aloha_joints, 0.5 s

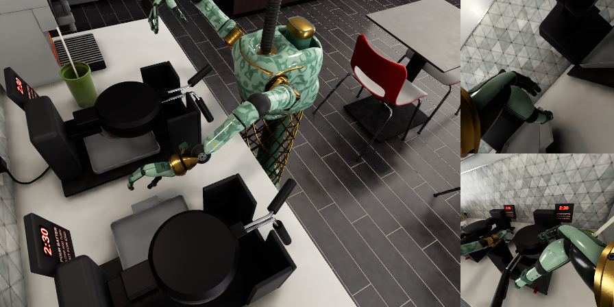R joints 140 50 94 85 126 73 -113, 375 -94 324, -6 79 -61, 100 5 -4, 81, tips 13 -10 103, 18 89 104, 3 90 105. L joints 127 23 3 66 -60 17 36, 632 278 86, 60 -3 -80, -80 9 -60, 45, tips 13 -10 104, 18 -67 105, 4 -68 105. Torso joints 635. Camera 644 763 856, -32 -50 -81, -89 46 6
[2.220, 0.394, 0.056, 1.153, -1.052, 0.297, 0.622, 0.55, 0.013, -0.010, 0.104, 0.018, -0.067, 0.105, 0.004, -0.068, 0.105, 2.452, 0.879, 1.634, 1.486, 2.198, 1.268, -1.976, 1.00, 0.013, -0.010, 0.103, 0.018, 0.089, 0.104, 0.003, 0.090, 0.105, 0.635]

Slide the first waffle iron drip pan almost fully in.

[2.178, 0.406, 0.105, 1.106, -1.127, 0.262, 0.688, 0.35, 0.013, -0.018, 0.104, 0.018, -0.057, 0.105, 0.004, -0.058, 0.105, 2.452, 0.879, 1.635, 1.485, 2.198, 1.269, -1.976, 1.00, 0.013, -0.010, 0.103, 0.018, 0.089, 0.104, 0.003, 0.090, 0.105, 0.635]
